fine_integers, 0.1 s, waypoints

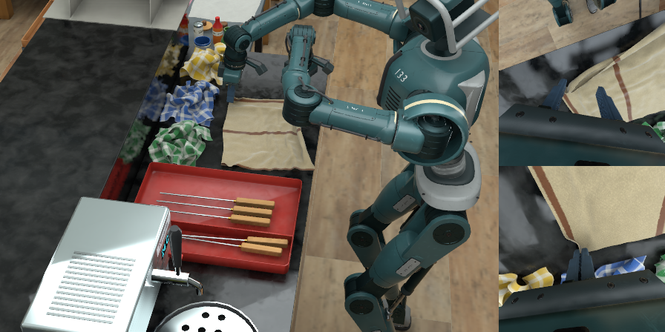R 587 -136 20, 9 0 -100, 1 100 0, 2. L 385 -99 69, 1 0 -100, 54 84 1, 56. Base. Camera 290 1627 1359, 10 -74 -67, -99 -14 1
58707,-13631,2040,77,30468,0,194,38493,-9896,6912,8736,30089,48,5611,0,0,0

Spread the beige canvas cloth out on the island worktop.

58716,-13632,2011,77,30469,-7,370,38653,-8841,6638,12009,28990,78,4958,-2,65,1
